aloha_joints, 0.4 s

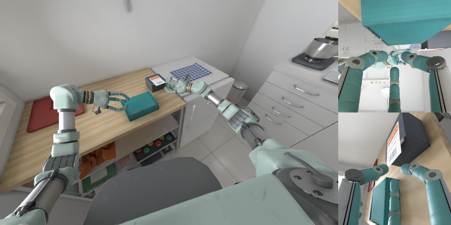R joints 51 34 -47 66 -77 35 -63, 739 -182 945, 70 68 -24, -25 -8 -96, 25, tips 0 -21 146, 18 11 147, -18 10 147. L joints 45 16 -9 84 112 -115 -74, 601 92 978, 19 -82 -54, 82 44 -37, 28, tips 0 22 146, 19 -11 147, -19 -11 147. Torso joints 366. Base. Head -15 48. Camera 103 -21 1399, 64 -17 -75, -26 -97 0
[0.792, 0.277, -0.159, 1.468, 1.949, -2.004, -1.289, 0.19, 0.000, 0.022, 0.146, 0.019, -0.011, 0.147, -0.019, -0.011, 0.147, 0.897, 0.601, -0.817, 1.146, -1.349, 0.608, -1.092, 0.18, 0.000, -0.021, 0.146, 0.018, 0.011, 0.147, -0.018, 0.010, 0.147, 0.366, 0.000, 0.000, 0.000, -0.261, 0.838]

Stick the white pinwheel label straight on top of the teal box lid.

[0.875, 0.241, -0.091, 1.192, 1.879, -1.938, -1.445, 0.19, 0.000, 0.022, 0.146, 0.019, -0.011, 0.147, -0.019, -0.011, 0.147, 0.896, 0.603, -0.817, 1.148, -1.349, 0.607, -1.091, 0.18, 0.000, -0.021, 0.146, 0.018, 0.011, 0.147, -0.018, 0.011, 0.147, 0.366, 0.000, 0.000, 0.000, -0.261, 0.838]
